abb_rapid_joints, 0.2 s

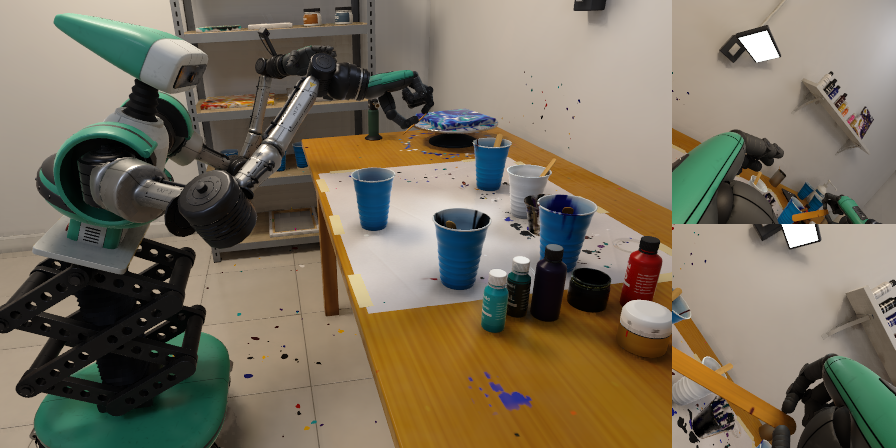R joints 108 48 -56 102 34 -71 28, 730 -218 251, 61 -25 -76, 79 25 55, 5, tips 18 33 106, 19 60 107, 6 45 62, -10 43 56, -22 42 51. L joints 64 24 22 115 85 -77 58, 552 222 339, 8 -100 -2, -97 -7 -25, 96, tips 15 12 123, 21 -106 124, 4 -106 125, -13 -107 122, -28 -104 102. Torso joints 63. Camera 433 -1134 457, 11 91 -41, 99 -14 -5
T_ROB_R: MoveAbsJ [107.7,47.9,-56.0,102.1,34.3,-70.9,28.4], vmax, fine, tool0;
T_ROB_R: g_MoveTo 5.1;
T_ROB_R: Set_thumb [17.7,32.7,106.3];
T_ROB_R: Set_index [19.0,60.4,107.0];
T_ROB_R: Set_middle [6.1,45.3,62.5];
T_ROB_R: Set_ring [-10.3,42.9,55.7];
T_ROB_R: Set_little [-21.9,41.6,51.1];
T_ROB_L: MoveAbsJ [63.9,23.6,21.7,114.6,85.1,-77.2,58.2], vmax, fine, tool0;
T_ROB_L: g_MoveTo 96.0;
T_ROB_L: Set_thumb [15.0,12.0,123.1];
T_ROB_L: Set_index [21.1,-105.6,124.2];
T_ROB_L: Set_middle [4.0,-106.2,125.3];
T_ROB_L: Set_ring [-12.6,-106.9,121.5];
T_ROB_L: Set_little [-28.1,-104.4,102.2];
Set_torso [63.0];

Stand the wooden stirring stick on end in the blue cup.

T_ROB_R: MoveAbsJ [109.4,50.6,-56.4,105.5,39.5,-65.4,13.7], vmax, fine, tool0;
T_ROB_R: g_MoveTo 0.0;
T_ROB_R: Set_thumb [18.6,41.9,101.7];
T_ROB_R: Set_index [20.1,52.0,102.8];
T_ROB_R: Set_middle [6.1,45.3,62.4];
T_ROB_R: Set_ring [-10.5,43.2,55.4];
T_ROB_R: Set_little [-21.2,40.7,51.7];
